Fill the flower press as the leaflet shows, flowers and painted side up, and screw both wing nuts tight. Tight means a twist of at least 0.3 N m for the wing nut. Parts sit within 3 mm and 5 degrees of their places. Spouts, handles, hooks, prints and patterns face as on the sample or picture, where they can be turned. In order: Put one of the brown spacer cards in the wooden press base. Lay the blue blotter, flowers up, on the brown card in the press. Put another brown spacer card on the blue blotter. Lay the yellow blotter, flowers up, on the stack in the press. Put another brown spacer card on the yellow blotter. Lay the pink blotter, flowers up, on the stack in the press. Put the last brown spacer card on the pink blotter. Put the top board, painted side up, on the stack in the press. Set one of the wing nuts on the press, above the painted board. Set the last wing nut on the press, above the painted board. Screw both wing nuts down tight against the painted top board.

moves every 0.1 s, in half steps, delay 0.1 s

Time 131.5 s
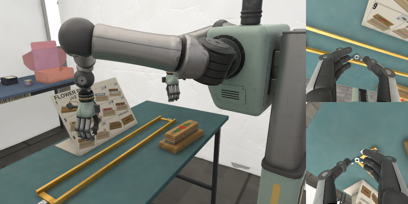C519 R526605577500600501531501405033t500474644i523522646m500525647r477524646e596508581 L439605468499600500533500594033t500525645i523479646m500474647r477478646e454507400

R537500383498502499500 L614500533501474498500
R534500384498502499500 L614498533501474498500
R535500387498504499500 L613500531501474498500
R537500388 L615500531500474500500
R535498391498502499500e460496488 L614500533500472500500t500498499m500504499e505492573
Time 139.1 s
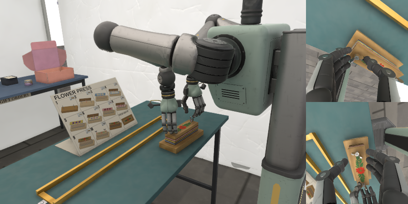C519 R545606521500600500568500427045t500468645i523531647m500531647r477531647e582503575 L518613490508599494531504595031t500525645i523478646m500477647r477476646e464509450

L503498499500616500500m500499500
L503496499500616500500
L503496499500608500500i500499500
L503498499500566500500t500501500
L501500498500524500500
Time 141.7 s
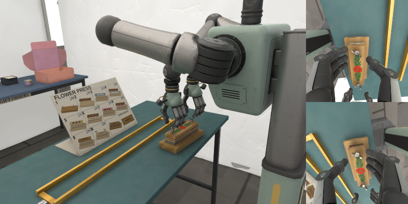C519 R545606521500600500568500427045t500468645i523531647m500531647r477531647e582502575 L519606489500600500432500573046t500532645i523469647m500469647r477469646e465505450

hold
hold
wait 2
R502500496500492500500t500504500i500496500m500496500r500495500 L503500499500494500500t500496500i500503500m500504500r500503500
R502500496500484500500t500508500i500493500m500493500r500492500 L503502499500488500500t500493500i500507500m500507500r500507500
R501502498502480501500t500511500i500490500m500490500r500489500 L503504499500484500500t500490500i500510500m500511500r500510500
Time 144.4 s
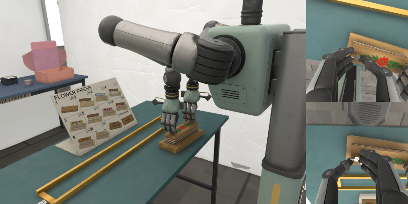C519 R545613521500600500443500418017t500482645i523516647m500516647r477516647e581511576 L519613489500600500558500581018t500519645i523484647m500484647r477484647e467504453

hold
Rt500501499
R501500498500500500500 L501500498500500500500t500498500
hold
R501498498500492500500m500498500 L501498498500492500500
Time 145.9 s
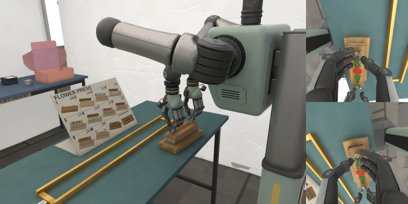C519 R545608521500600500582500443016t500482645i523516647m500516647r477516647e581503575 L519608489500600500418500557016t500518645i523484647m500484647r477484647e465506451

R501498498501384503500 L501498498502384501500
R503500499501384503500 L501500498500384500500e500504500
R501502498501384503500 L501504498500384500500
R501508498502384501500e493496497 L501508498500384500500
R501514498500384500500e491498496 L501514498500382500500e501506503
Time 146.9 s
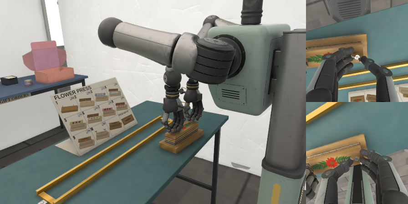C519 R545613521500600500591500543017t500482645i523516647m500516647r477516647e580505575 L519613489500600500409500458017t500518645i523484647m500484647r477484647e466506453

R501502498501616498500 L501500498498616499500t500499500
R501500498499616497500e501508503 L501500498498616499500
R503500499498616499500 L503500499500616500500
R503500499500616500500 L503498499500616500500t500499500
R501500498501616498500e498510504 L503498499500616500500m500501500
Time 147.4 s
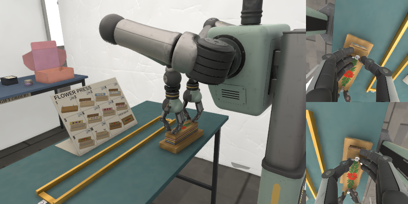C519 R545613521500600500586500449017t500482645i523516647m500516647r477516647e580507576 L519613489500600500414500552017t500518645i523484647m500483647r477484647e468503453

R501498498499614497500 L503500499500614500500
R502498496499618497500e501508503 L501500498498616499500
R503500497500618500500 L501500498498616499500
R501500498500614500500m500499499 L503498499500616500500t500498500e509482504
R501500498498616499500t500502500 L501498498500618500500
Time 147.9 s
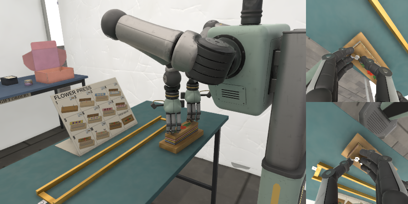C519 R545613521500600500495500400017t500482645i523516647m500517647r477516647e580510576 L519613489500600500505500600017t500518645i523484647m500484647r477484647e469500454

R501498498499616497500e503506503 L501500498500616500500
R501498498501600498500m500499500 L501498498500600500500
R502496496500520500500 L501496498500520500500e501490498
R502492496499436502500t500501500 L501492498500434500500
R501488498501394503500e502482496 L501488498500392500500
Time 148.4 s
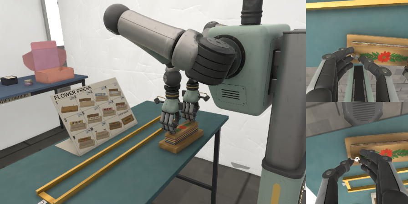C519 R545613521500600500440500420015t500483645i523516647m500516646r477516647e581512577 L519613489500600500560500580016t500517645i523484647m500484647r477484647e471496455

R501484498502384501500e498478495 L502486496502386501500t500501500
R502482496502384501500t500499500e503480499 L502484496502384501500
R502484496500384500500e504482500 L502484496500384500500
R501488498500384500500e502480496 L501486498500384500500
R500490500501384503500 L503490499502384501500
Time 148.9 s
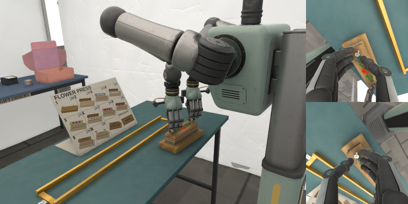C519 R545609521501600500551500414015t500483645i523516647m500516646r477516647e581505576 L519609489500600500449500586016t500518645i523484647m500484647r477484647e468498452

R503494499501384503500 L503496499500386500500e494512498
R503498499501384503500 L503498499500384500500
R501500498502386501500 L501498498500384500500e498506499
R501500498502386501500 L501500498502384501500
R501502498500384500500e499492497 L501504498502386501500e497510501
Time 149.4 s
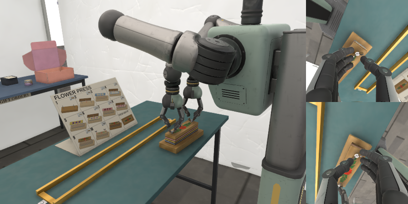C519 R545608521500600500600500504015t500482645i523516647m500516646r477516647e581503575 L519608489500600500400500495016t500518645i523484647m500484647r477484647e467501452

R501508498499384502500 L501508498500386500500
R501512498501384503500 L501512498500384500500
R501516498501392503500e491504496 L501516498500392500500e493528501
R500514500500434500500m500503502 L501514498500432500500
R501508498500476500500m500506503
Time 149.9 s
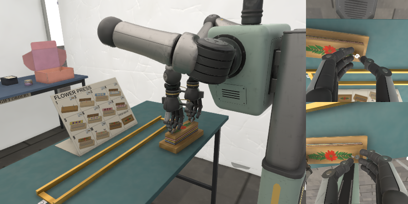C519 R545611521500600500558500582012t500482645i523516647m500512645r477516647e580503574 L519611489500600500442500418016t500518645i523484647m500484647r477484647e466506452

Rm500503501
R503498499m500501500
hold
R501500498500508500500 L501498498502508501500
R501504498500548500500 L501504498500548500500
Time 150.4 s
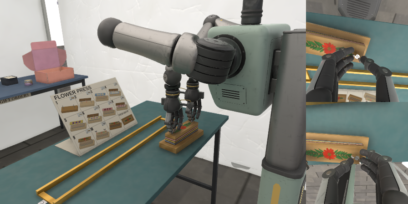C519 R545612521500600500554500584016t500482645i523516647m500516647r477516647e580503574 L519612489500600500445500416016t500518645i523484647m500484647r477484647e466506452

R501508498500592500500 L501508498500592500500
R503506499500612500500e498514504 L500506500500612500500e510488506
R501502498501616498500m500499500 L501502498500614500500
R501500498499616497500 L501500498500614500500
R501500498498618499500e503510503 L501500498500618500500e511484505
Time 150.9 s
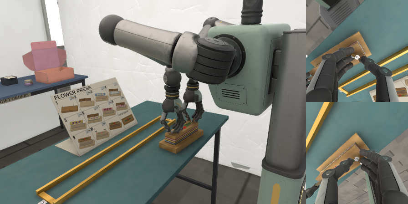C519 R545613521500600500599500511017t500482645i523516647m500517647r477516647e580506575 L519613489500600500401500489017t500518645i523484647m500484647r477484647e467504453

R503500499500616500500 L503500499499616502500t500499499
R503498499501616498500t500501499 L503498499499616502500
R501498498499616497500m500499499 L501498498498616499500e509486504
R501500498498616499500 L501498498498616499500
R503500497500616500500t500502500e501506503 L501498498500616500500t500498500e508482501
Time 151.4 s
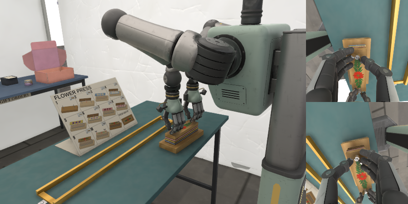C519 R545613521500600500556500417017t500482645i523516647m500517647r477516647e580509576 L519613489500600500444500583017t500519645i523484647m500484647r477484647e469499454

R503498497501616498500 L503500499500616500500
R501498498499616497500m500499500 L501498498500616500500e511482505
R501500498498616499500 L501498498498616499500t500498499
R501500498500616500500e503508503 L501500498498616499500
R499498497500600500500 L501500498500600500500m500501499
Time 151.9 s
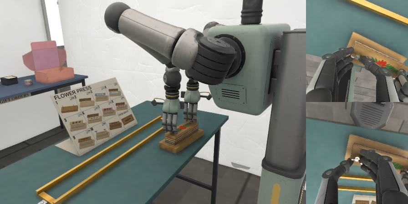C519 R545613521500600500454500411016t500483645i523516647m500516646r477516647e581512577 L519613489500600500546500589017t500518645i523484647m500484647r477484647e472494456

R499496497500520500500 L501496498500520500500
R499492497500434500500 L501492498502434501500e495502496
R501488498502392501500 L502488496502392501500e492504493
R502484496501384503500t500499500 L502484496502384501500t500500501e489506489
R502482496499384502500t500499500 L502482496500384500500t500501501m500500501e486506486
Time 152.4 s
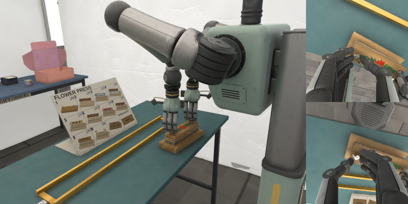C519 R545611521500600500489500401015t500483645i523516647m500516646r477516647e581510577 L519611489500600500511500599015t500517644i523484647m500484646r477484647e472494454

R501482498502384501500 L501484498500384500500e489508489
R503488499502382501500 L503488499502384501500e489508491
R503492499502384501500 L503492499502384501500e490512494
R501494498501384503500 L501494498500384500500e488514493
R502496496499384502500 L501498498500384500500
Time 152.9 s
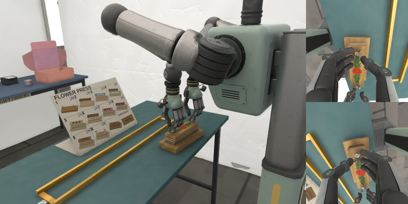C519 R545608521500600500576500435016t500482645i523516647m500516646r477516647e582506576 L519608489500600500424500565016t500517645i523484647m500484647r477484647e470496453

R501498498502384501500e497488497 L503500499502384501500
R501502498502384501500 L501500498502384501500
R501504498502384501500 L501502498502384501500e494516500
R501508498499384502500 L501508498500384500500
R503512499499386502500e497498497 L501514498500384500500
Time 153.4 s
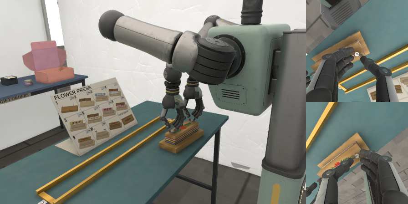C519 R545609521500600500593500536016t500482645i523516647m500516646r477516647e581504575 L519609489499600500407500464016t500518645i523484647m500484647r477484647e468500452

R503518499502400501500 L501518498502398501500
R500518500502480501500m500503502 L498522499502480501500m500498501e497516503
R498520499500566500500m500506503 L494524498499566502500m500496502e503500508
R501518498498608499500m500508505 L493522495497608501500m500494504e509494510
R501506498498616499500m500504502 L493520495497616501500m500493506
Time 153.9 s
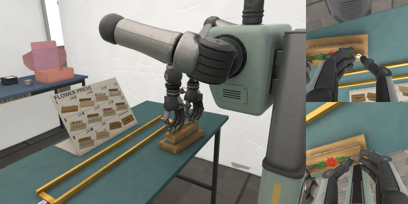C519 R546613521500600500585500552016t500482645i523516647m500516647r477516647e580505575 L520611490500600501415501448012t500517645i523484647m500488642r477484647e467503452

R498498499498616499500 L493520497499618502500m500492507
R498500499499614497500 L494520500499618502500m500491507
R498500499499616497500t500501500e499506502 L494520500499618502500m500490508e512494513
R500500500501616498500m500499499 L495522502499618502500m500489508e513490516
R500498500500616500500 L497522503501618503500t500501500m500489508e513494516
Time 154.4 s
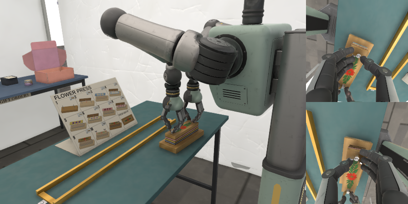C519 R545613520500600500580500439019t500482645i523516647m500518648r477516647e580509576 L520610488501600499420501560012t500517645i523484647m500488643r477484647e469498453

R500498500498614499500t500502499m500498499 L496522505502616501500m500488509e512496513
R500500500498618499500m500498499 L498522506502620501500m500487509
R500500500499618497500 L500522504502620501500m500486509
R500500500499616497500m500498499e498506499 L501524503502618501500m500486509
R500498500500616500500 L502524501501620498500t500502501
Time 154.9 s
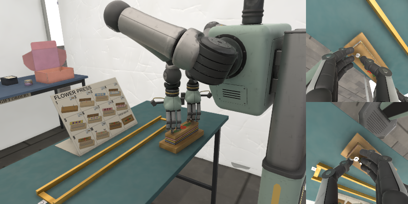C519 R545613520500600500495500400017t500482645i523516647m500517647r477516647e581512577 L519610489499600499504501600014t500517645i523484647m500486644r477484647e472494454

R502498501500614500500 L504526502501618498500e510496513
R500498500498608499500 L504526502501610498500t500500501m500486508
R501500498498568499500 L504526500501570498500t500499500
R501500498 L503526499502528496500m500486507
R501498498500504500500t500502500 Lm500485507
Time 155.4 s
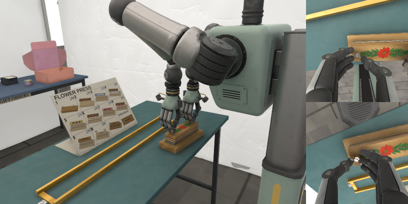C519 R545613521500600500422500437016t500482645i523516647m500516646r477516647e581514577 L519610489498600499577502564015t500518645i523484647m500486646r477484647e476489456

L503528497
Lm500484507
hold
R498498499500492500500 L503528497502494494500
R498496499500452500500e496488494 L506538496503456493500m500483507
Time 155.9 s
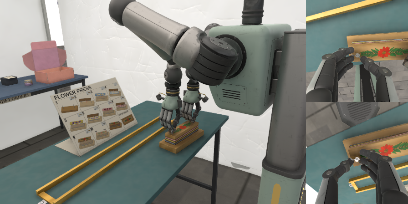C519 R545613521500600500422500437015t500483645i523516647m500516646r477516647e582514578 L519610490498600500577502564015t500518645i523484647m500486646r477484647e476489456

R498492499502408501500 L506546496502412490500
R498488499502388501500t500500499 L509540493502390490500m500483508e473552498
R498504499498542499500t500499500 L500498500500524500500i500501500e506494502
hold
L499506502499542502500m500485506
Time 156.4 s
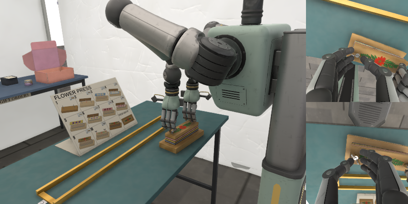C519 R545613520500600500444500417015t500483645i523516647m500516646r477516647e581512577 L518609490498600500555501583023t500518645i523484647m500478651r477484647e474490455

R503498499 Lm500508497
Lm500512495
R502494494502500501500 L500494496i500499500m500511495
R502490496 L501490498m500508496
R501484498503498499500 L503486499
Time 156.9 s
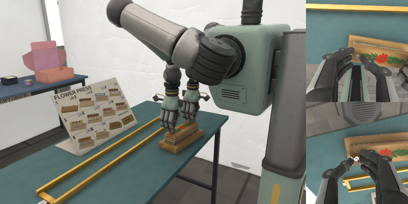C519 R545612520500600500433500426015t500483645i523516647m500516646r477516647e582513577 L518610490498600500561501579018t500518645i523485647m500482648r477484647e475490455

R501478498503494499500 L503482499m500502499
R502478496500468500500 L503484497501474498500
R502484496500428500500e506482500 L505492493502430496500m500499500
R501488498500400500500e503484497 L505498493502398496500
R501494498502392501500e501490498 L502500494501388498500
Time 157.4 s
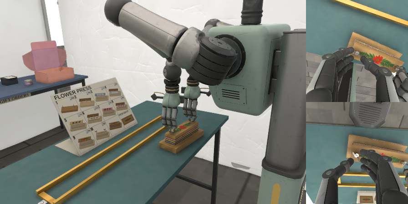C519 R545607520500600501464501407015t500483645i523516647m500516646r477516647e582508576 L519607489500600500531500595016t500518645i523484647m500484647r477484647e473489453

R501498498502390501500 L503500497501386498500
R501500498502392501500 L501500498502388501500e490516498
R501500498500392500500 L501500498500386500500
R503500497500390500500e501492498 L503500499500386500500e495514502
R503500497502390501500 L503500499500386500500
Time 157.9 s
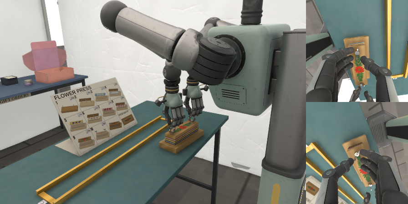C519 R545607520500600500569500427015t500483645i523516647m500516646r477516647e582506576 L519607489500600501425500566016t500518645i523484647m500484647r477484647e470494451

R501500498502392501500 L503500499500388500500
R501500498500392500500e503494499 L501500498500388500500e490516498
R501500498500392500500 L501500498502388501500
R501498498501390503500 L501500498502388501500
R501498498501390503500e501492498 L501500498501388498500e493514495
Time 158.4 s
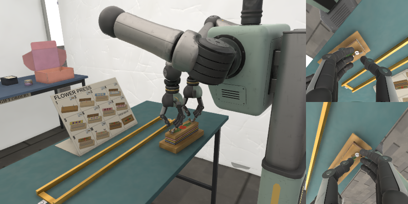C519 R545607520500600501598500521015t500483645i523516647m500516646r477516647e581504575 L519607489500600501406500467016t500518645i523484647m500484647r477484647e468499451

R503500499502392501500 L501500498501386498500
R503500499502392501500 L501498498500386500500
R501498498500414500500 L501500498500412500500
R500498500500460500500 L501500498500458500500
R501500498500490500500
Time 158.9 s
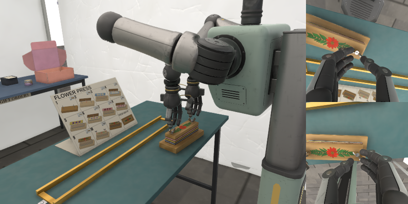C519 R545607521500600500555500584015t500483645i523516647m500516646r477516647e582503575 L519607489500600501459501409016t500518645i523484647m500484647r477484647e466502450

hold
R501498498
R501498498
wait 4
R500502500 L503504499500474500500e501502503
R501506503 L503510499500454500500
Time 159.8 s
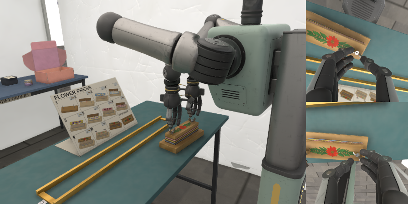C519 R545607521500600500554500584015t500483645i523516647m500516646r477516647e582503575 L519607489500600501460501408016t500518645i523484647m500484647r477484647e466502450

R502512501 L503520499500466500500
R501516498e494506500 L503528499500496500500
R501516498 L501524498500546500500
R501512498500508500500 L501516498500590500500e505498509
R502512496500548500500 L501506498500610500500e510488508
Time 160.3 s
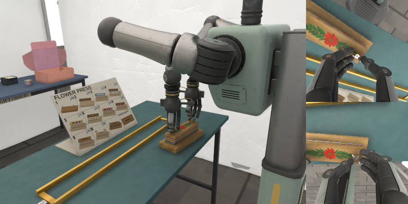C519 R545611521500600500555500584015t500483645i523516647m500516646r477516647e580505575 L519613490500600500459500409017t500518645i523484647m500483647r477484647e467505453

R503512499500590500500 L501502498500614500500m500501500
R503508499500610500500 L503500499500614500500
R501502498498614499500 L501500498500616500500e509482504
R500500500498618499500e505508504 L501500498500616500500
R502500501499616497500 L503498499500614500500
